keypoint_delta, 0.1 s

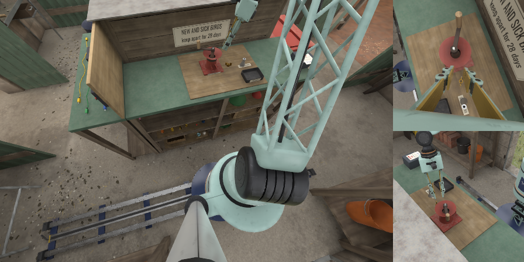R 192 534 854, -30 95 -2, 20 9 98, 32. Camera 703, 0 91 42, 100 0 0

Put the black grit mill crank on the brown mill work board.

R476481492456481506458483515
